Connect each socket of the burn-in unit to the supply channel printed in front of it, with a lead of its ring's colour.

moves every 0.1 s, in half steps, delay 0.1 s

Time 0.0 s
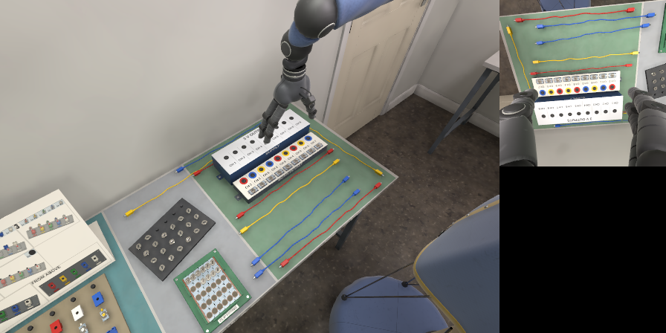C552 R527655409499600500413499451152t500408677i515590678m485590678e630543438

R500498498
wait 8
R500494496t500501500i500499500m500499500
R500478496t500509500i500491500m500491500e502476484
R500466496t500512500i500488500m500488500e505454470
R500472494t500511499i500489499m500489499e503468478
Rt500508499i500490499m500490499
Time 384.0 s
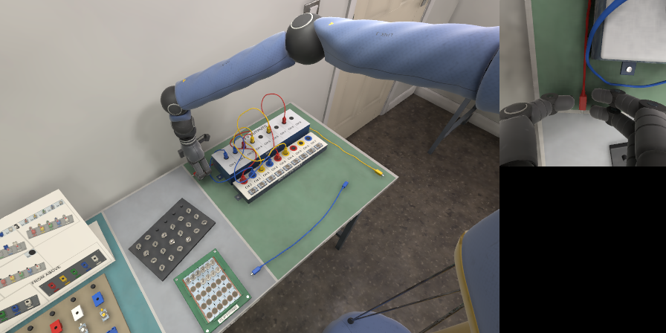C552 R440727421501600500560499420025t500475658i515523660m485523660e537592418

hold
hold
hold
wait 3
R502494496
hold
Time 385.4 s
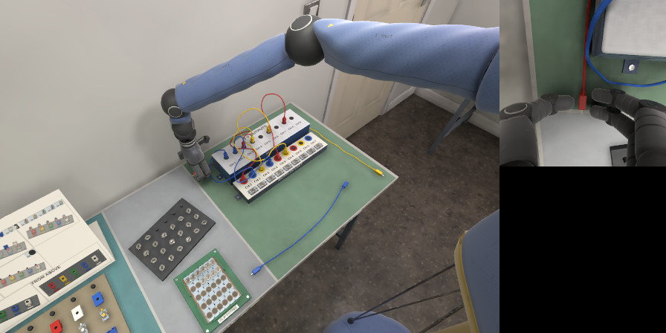C552 R439728420500600500561500420025t500475658i515523660m485523660e537593418

R498506494
R498506494
R498506494
R498506496
R504494498t500499500m500499500
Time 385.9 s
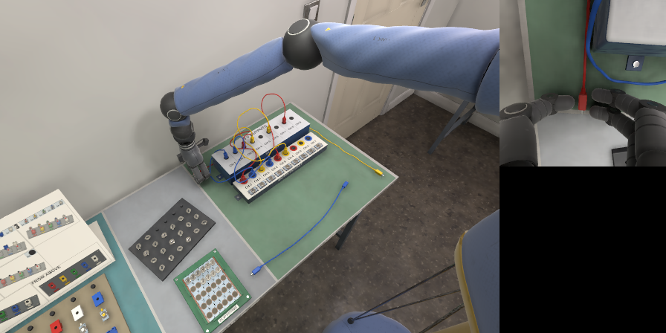C552 R438730419500600500561500421025t500476658i515523660m485522660e536594416

R504494500t500502499i500497499m500497499
Rt500505497i500495498m500495498
Rt500507497i500494498m500495498
hold
Rt500504499
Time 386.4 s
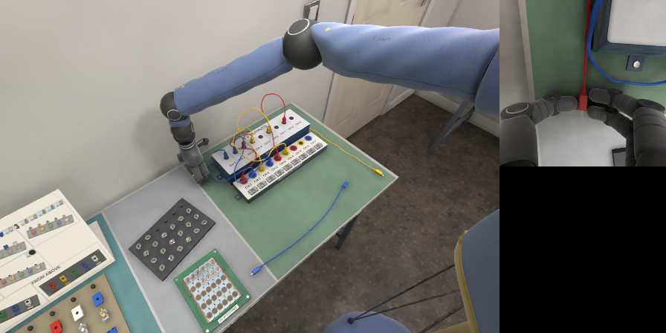C552 R438730419500600500561500421015t500481656i515518658m485518658e536594416

Rt500501503i500498502m500498502
Ri500498502m500498502
Rt500497503i500497502m500497502
Rt500500501i500500501m500500501
R502498498t500508496i500495497m500494497
Rt500516491i500489493m500489493
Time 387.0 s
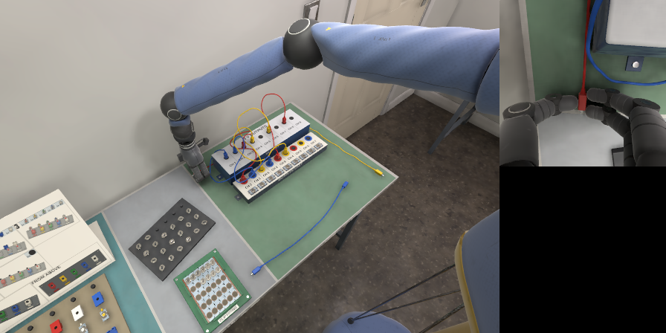C552 R438730419500600500561500421012t500481658i515515660m485515660e536594417

Rt500519488i500485491m500485491
hold
Rt500518490i500485493m500484492
hold
hold
R502464498t500517489i500484492
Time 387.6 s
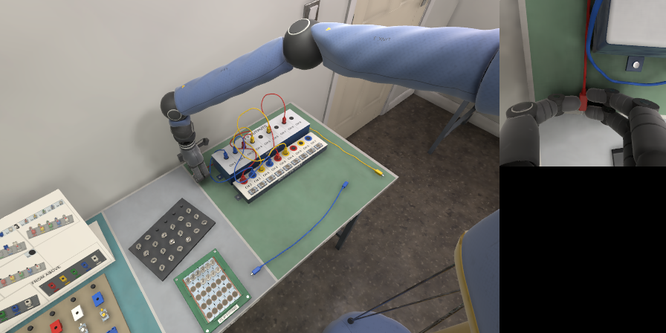C552 R438730419500600500561500421007t500485657i515515659m485514659e536594417

R502428498
R498394496498500506500
R494376494498500514500
R480360489499500522500
R465352481497500528500e551444545
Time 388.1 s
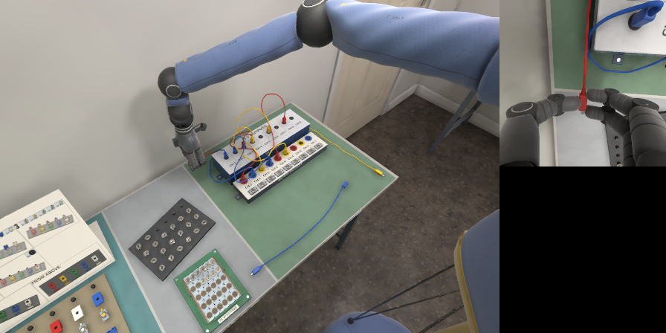C552 R436706419492600500560505420007t500485657i515514659m485514659e544584425

R449350475497500530500e539450533
R439352472499500530500e525458521
R437352472499500528500e520462515
R441348476499500528500e522458515
R459350483499500528500e531462519
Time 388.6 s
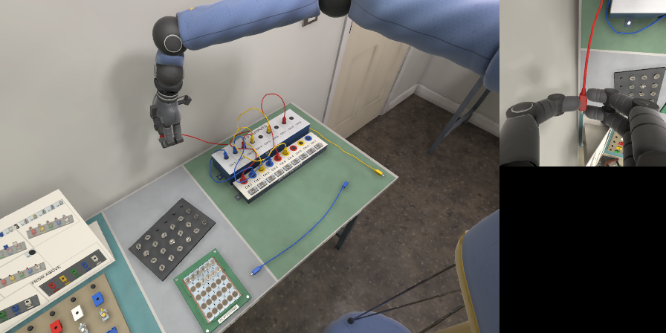C552 R420665412465594499557521420007t500485657i515514659m485514659e556570435

R478354487499500528500e543470523
R492370494499500518500e528466515
R498390496
R500414496
R498426496
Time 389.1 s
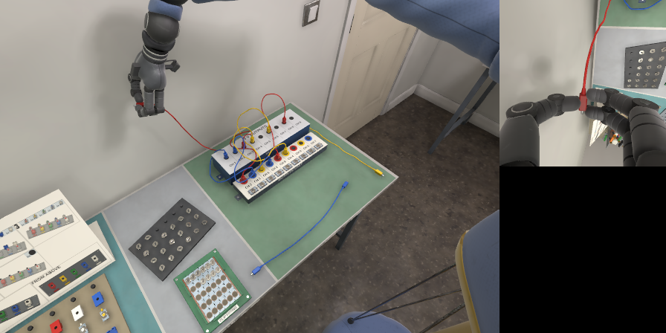C552 R415630411450587499553529420007t500485657i515514659m485514659e563558439

R500436498
R502442498
R504446498
R502450498
R502454498
